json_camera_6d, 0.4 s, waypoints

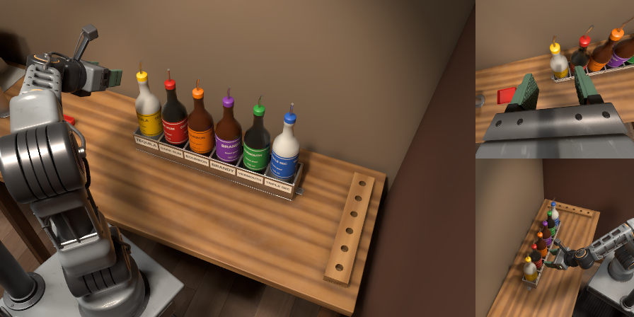R -320 -205 1032, 37 -20 91, 90 34 -29, 60. Camera 1844, 1 -66 -76
{"arm": {"position": [-0.320, -0.205, 1.032], "rotation": [0.247, -0.919, -0.306, 0.897, 0.337, -0.287], "gripper": 0.060}}

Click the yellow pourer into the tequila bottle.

{"done": true}
